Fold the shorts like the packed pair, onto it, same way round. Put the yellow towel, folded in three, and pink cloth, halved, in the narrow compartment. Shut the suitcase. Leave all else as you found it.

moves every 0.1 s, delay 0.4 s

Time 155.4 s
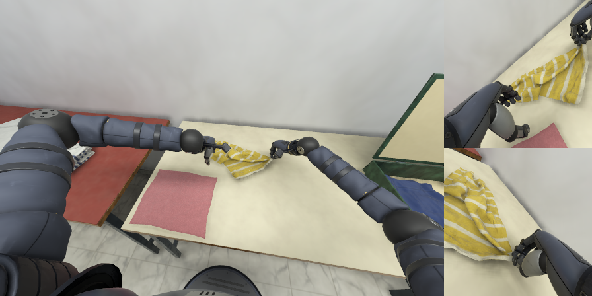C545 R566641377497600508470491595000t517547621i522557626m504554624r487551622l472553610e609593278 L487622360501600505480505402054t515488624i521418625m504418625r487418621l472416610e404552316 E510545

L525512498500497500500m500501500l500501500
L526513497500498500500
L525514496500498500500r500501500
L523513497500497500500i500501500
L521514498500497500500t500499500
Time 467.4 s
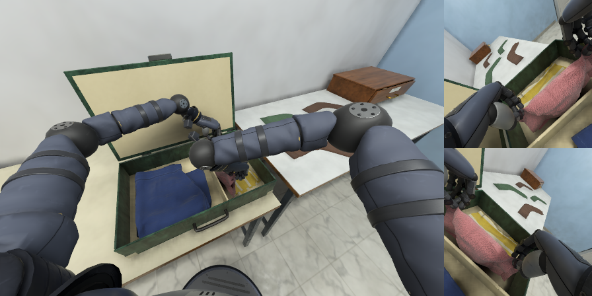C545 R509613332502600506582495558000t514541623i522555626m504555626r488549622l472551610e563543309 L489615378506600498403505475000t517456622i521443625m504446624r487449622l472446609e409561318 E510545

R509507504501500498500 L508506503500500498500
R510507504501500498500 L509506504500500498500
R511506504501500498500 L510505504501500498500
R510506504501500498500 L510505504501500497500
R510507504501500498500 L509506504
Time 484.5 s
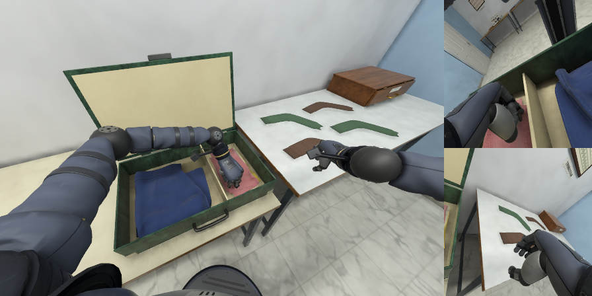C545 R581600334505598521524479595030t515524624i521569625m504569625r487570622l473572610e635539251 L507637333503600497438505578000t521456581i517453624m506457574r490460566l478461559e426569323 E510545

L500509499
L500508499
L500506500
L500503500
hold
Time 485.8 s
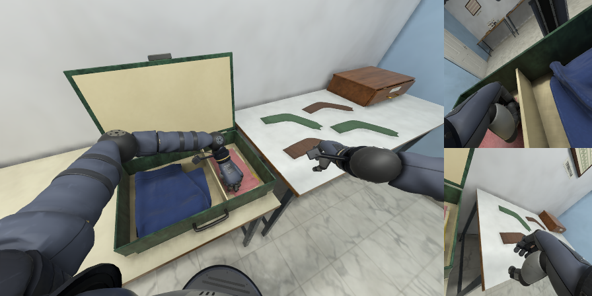C545 R581600334505598521524479595030t515524624i521569625m504569625r487570622l473572610e635539251 L507643332503600496440505580000t521456581i518453624m506457574r490460566l478461559e428572324 E510545

L502502496i499495502
L502502495
L502502494i499494502
L502502494500500500500
L502502494i499493502
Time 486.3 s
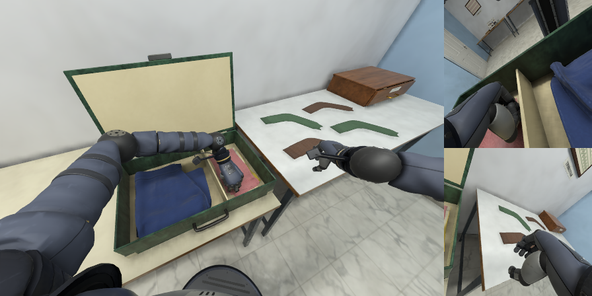C545 R581600334505598521524479595030t515524624i521569625m504569625r487570622l473572610e635539251 L508643332503600496440505580000t521456581i518454624m506457574r490460566l478461559e428572323 E510545

L503502494
L503502495
L502502495i499494502
L502502495i499493502
L502502496
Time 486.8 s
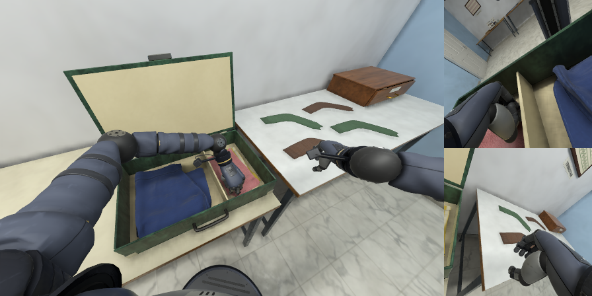C545 R581600334505598521524479595030t515524624i521569625m504569625r487570622l473572610e635539251 L509643329503600496440505580000t521456581i517453624m506457574r490460566l478461559e428572323 E510545

L501503496
hold
hold
L500502499
hold
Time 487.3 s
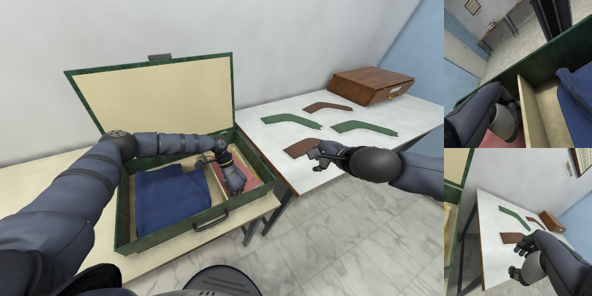C545 R581600334505598521524479595030t515524624i521569625m504569625r487570622l473572610e635539251 L510643327503600496440505580000t521456581i517452625m506457574r490460566l478461559e428572323 E510545

Li498494502
L500499499
L500496499
L500493500
L499490501i500502499
L499487501i501505499e499491502
L499485501e498488502
L499481501500497500500i501504499
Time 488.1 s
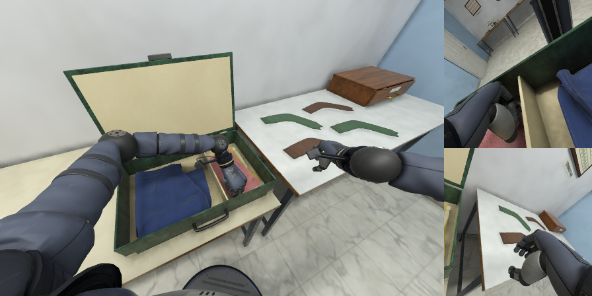C545 R581600334505598521524479595030t515524624i521569625m504569625r487570622l473572610e635539251 L510643326503600496440505580000t521456581i516447626m506457575r490460566l478461559e428572323 E510545

L498477502500495500500i500502500
L497472503499494499500
L496468504499494499500
L495470504499494500500e487483498
L496472505499493499500e488482498
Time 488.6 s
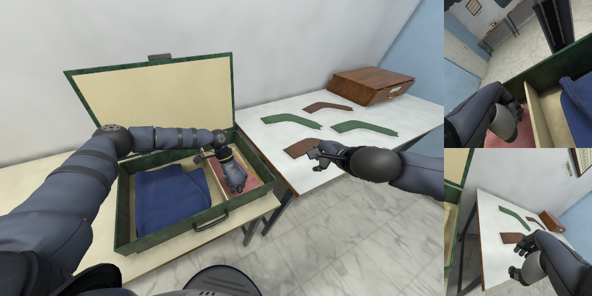C545 R581600334505598521524479595030t515524624i521569625m504569625r487570622l473572610e634539251 L510635327503600496439505579000t521456581i517451625m506457574r490460566l478461559e426567324 E510545

L495477505500489499500e485488496
L494481504500485498500e479490493
L491483503500484498500
L490483503500483498500
L489484503500483498500
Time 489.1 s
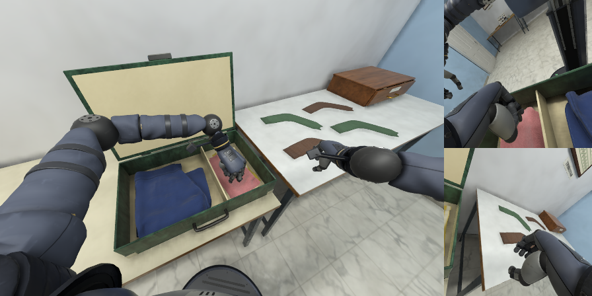C545 R581600334505598521524479595030t515524624i521569625m504569625r487570622l473572610e635539251 L508621329505600495431507572000t521456581i517453624m506457574r490460566l478461559e420558323 E510545

L488484503500483498500
L487485502500483498500
L486485503501483498500
L485486502500483498500e476487483
L484486502500483497500
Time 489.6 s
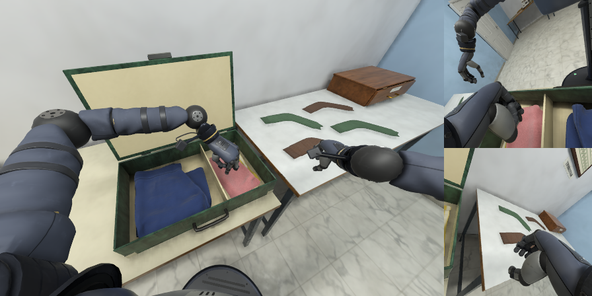C545 R581599334505598521524479595030t515524624i521569625m504569625r487570622l473572610e635539251 L504609331509600498412509547000t521456581i517453624m506457574r490460566l478461559e407553318 E510545

L484487502501483498500
L483487502500483498500
L483487502500483498500
L483488502500484498500
L483488501500484498500
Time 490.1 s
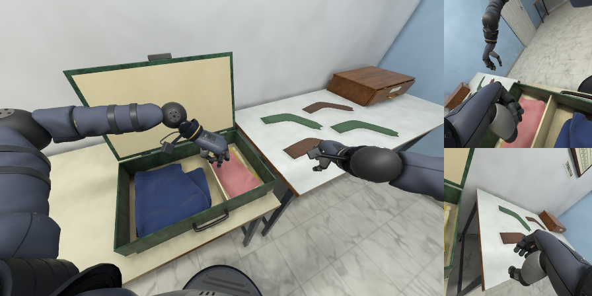C545 R581600334505598521524479595030t515524624i521569625m504569625r487570622l473572610e635539251 L496601333514599502402513516000t521456581i517453624m506457574r490460566l478461559e393547309 E510545

L483488501500483498500
L483490501500483498500
L483490501500483498500
L484490501501483498500e488498481
L484491501500483498500e489499482
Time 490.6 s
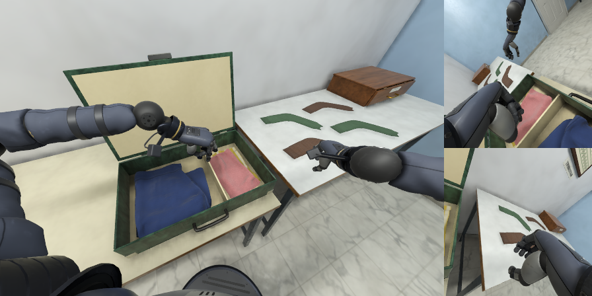C545 R581600334505598521524479595030t515524624i521569625m504569625r487570622l473572610e635539251 L487594334516598507403517484000t521456581i517453624m506457574r490460566l478461559e383544297 E510545

L485491501500483498500e491501484
L485492501500483498500e492502485
L487492501500483498500
L488493501500483499500
L489494500500483499500
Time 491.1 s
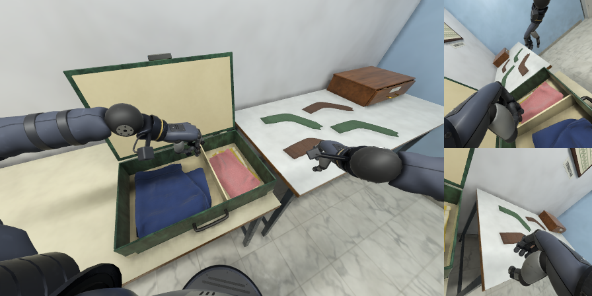C545 R581600334505598521524479595030t515524624i521569625m504569625r487570622l473572610e635539251 L478589335517598513412521457000t521456581i517453624m506457574r490460566l478461559e375544286 E510545

L490494500500483498500
L492494501500483498500
L493495501500484498500
L496497500500490499500
hold
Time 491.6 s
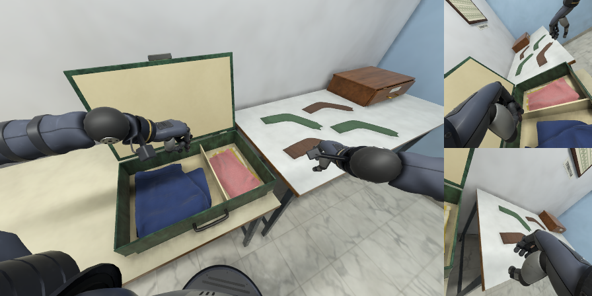C545 R581600334505598521524479595030t515524624i521569625m504569625r487570622l473572610e635539251 L471585335515597519431524432000t521456581i517453624m506457574r490460566l478461559e371545280 E510545

hold
hold
B496500500
B485500500
B470500500
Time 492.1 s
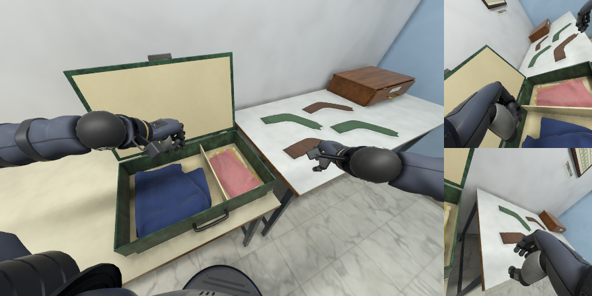C545 R581600334505598521524479595030t515524624i521569625m504569625r487570622l473572610e635539251 L467583336513597522451526417000t521456581i517453624m506457574r490460566l478461559e371545280 E510545

B456500500
B448500500
B445500500
B447500500
B455500500
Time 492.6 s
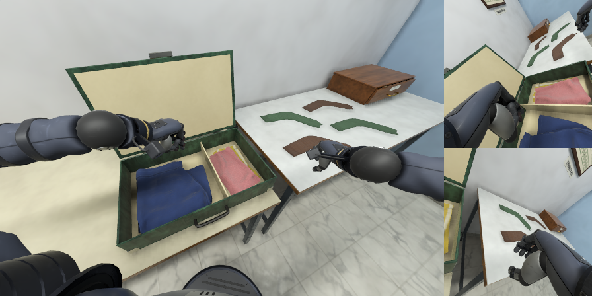C546 R581601334505598520524480595030t515524624i521569625m504569625r487570622l473572610e634539249 L467583335513597522451525416000t521456581i517453624m506457574r490460566l478461559e371544278 E510545

B468500500
B483500501
L501502504 B495500504
B501500512
B502500525
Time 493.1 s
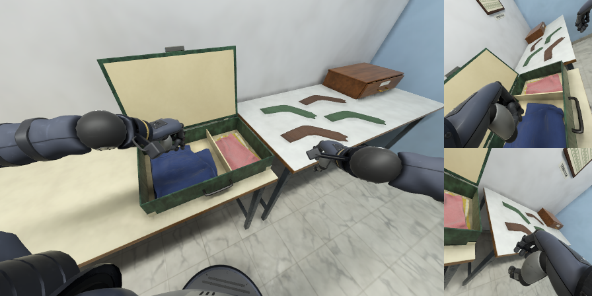C545 R581600335505598521524479595030t515524624i521569625m504569625r487570622l473572610e635539252 L467582336513597523451526417000t521456581i517453624m506457574r490460566l478461559e372545280 E510545

B501500538
R498498498500499499500 L497499497 B500500548
R498499499 B499500557
R499500501 L499500500500499500500 B499500564
B500500570
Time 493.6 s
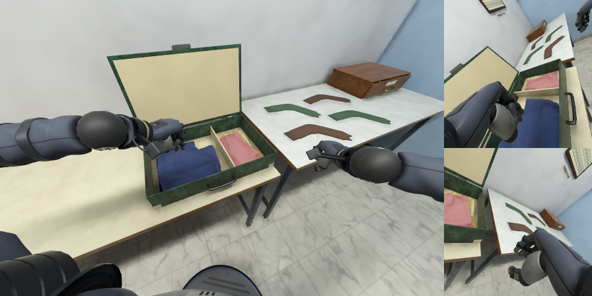C545 R581600334505598521524479595030t515524624i521569625m504569625r487570622l473572610e634539252 L467583335513597522451526417000t521456581i517453624m506457574r490460566l478461559e370545278 E510545

B500500574
R499500500 B500500577
B500500577
B500500574
B500500570
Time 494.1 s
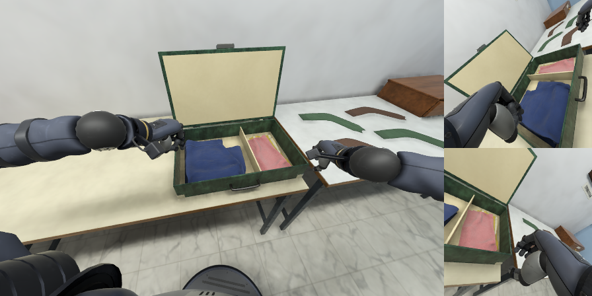C545 R581600334505598520523479595030t515524624i521569625m504569625r487570622l473572610e634539251 L467583336513597522452526416000t521456581i517453624m506457574r490460566l478461559e371545280 E510545

B500500564
B500500556
B500500547
R501500499 B500500536
B500500524
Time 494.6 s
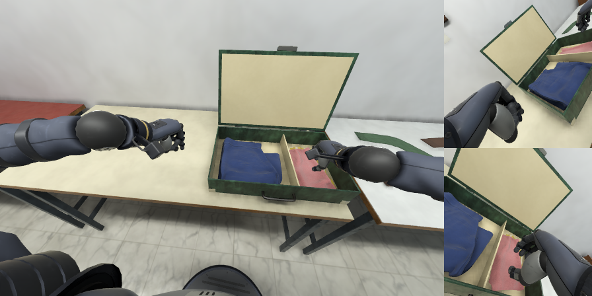C545 R581600335505598520523479595030t515524624i521569625m504569625r487570622l473572610e634539252 L467583335513597522452526416000t521456581i517453624m506457574r490460566l478461559e371545279 E510545

R502500499 L502499500 B500500512
hold
hold
hold
L500500500
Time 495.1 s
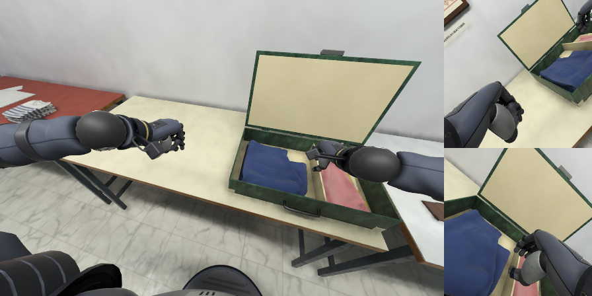C545 R581600334505598520523479595030t515524624i521569625m504569625r487570622l473572610e635539251 L467583335513597522452526416000t521456581i517453624m506457574r490460566l478461559e372545279 E510545

R500499500500501500500
hold
R500500500
hold
hold
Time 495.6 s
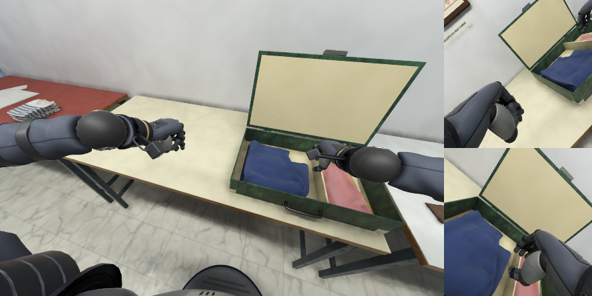C545 R581600334505598520523479595030t515524624i521569625m504569625r487570622l473572610e635539251 L467583336513597522452526416000t521456581i517453624m506457574r490460566l478461559e372545280 E510545

hold
R500498500 L500498500
R500495500e500495500 L500495500e500495500
R500489500e500489500 L500489500e500489500
R500484500e500484500 L500484500e500484500
R500480499e500481500 L500480499e500481500
R500476499e500478499 L500476499e500478500
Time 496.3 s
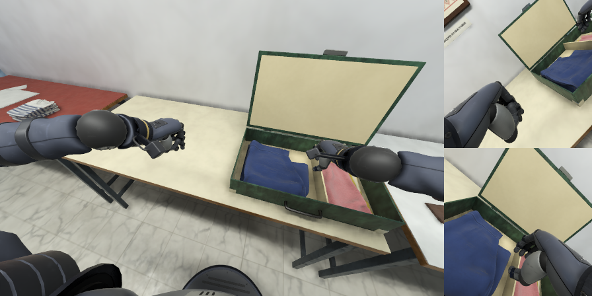C545 R581600334505598520524479595030t515524624i521569625m504569625r487570622l473572610e634539251 L467582336513597522452526416000t521456581i517453624m506457574r490460566l478461559e372545280 E510545

R500475500e500478499 L500475500e500478500
R500478500e500480500 L500478500e500480500
R500480500e500480500 L500480500e500480500
R500480500e500480500 L500481500e500480500
R500481500e500481500 L500481500e500481500
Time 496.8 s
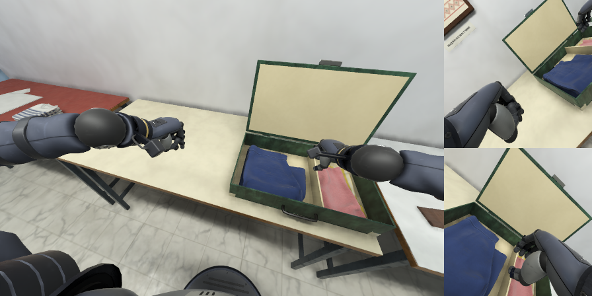C545 R581599334505598521524479595030t515524624i521569625m504569625r487570622l473572610e635539251 L467581336513597522452526416000t521456581i517453624m506457574r490460566l478461559e372545280 E510545

R500482500e500481501 L500482500e500481500
R500479500e500479500 L500479500e500479500
R500479500e500479500 L500479500e500479500
R500480500e500480500 L500479500e500480500
R500481500e500481500 L500481500e500481500
